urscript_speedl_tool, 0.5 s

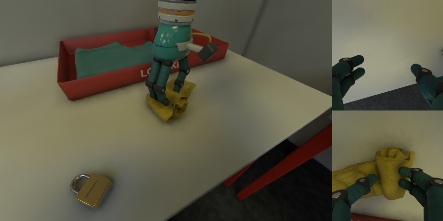R 9 202 261, -5 100 -5, -65 -7 -76, 35, tips 0 -26 146, 12 26 146, -12 26 147. L -371 59 20, -2 98 18, 99 -1 15, 78, tips 0 48 146, 12 -47 147, -12 -47 147. Base. Head -40 45. Camera 1046, 0 71 71, 100 0 0

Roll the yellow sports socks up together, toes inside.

speedl(in_tool([-0.004, 0.016, -0.045, 0.31, 0.00, 0.00]), a=5) # right
rq_move(161) # right
set_thumb([0.000, -0.010, 0.000]) # right
set_index([0.000, 0.009, 0.002]) # right
set_middle([0.000, 0.008, 0.000]) # right
speedl(in_tool([0.000, 0.000, 0.000, 0.00, 0.00, 0.00]), a=5) # left
rq_move(96) # left
set_thumb([0.000, 0.000, 0.000]) # left
set_index([0.000, 0.000, 0.000]) # left
set_middle([0.000, 0.000, 0.000]) # left
set_base([0.000, 0.000, 0.000])
set_head([0.00, 0.00])
